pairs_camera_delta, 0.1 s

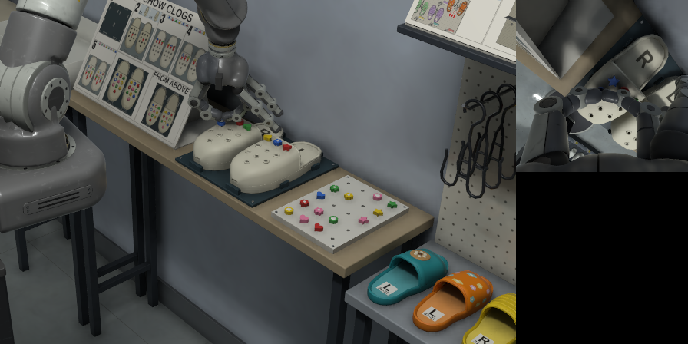R -79 -118 1918, -2 77 63, 100 8 -6, 0, tips 0 -12 158, 30 122 159, 0 7 160, -30 121 160. Camera 941, 4 -86 -50

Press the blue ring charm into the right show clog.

position x=+0 y=+5 z=+3 grip=+1 thumb thumb_x=+0 thumb_y=+3 thumb_z=-2 index index_x=+0 index_y=-5 index_z=+4 middle middle_x=+0 middle_y=-5 middle_z=-3 ring ring_x=+0 ring_y=-6 ring_z=+5
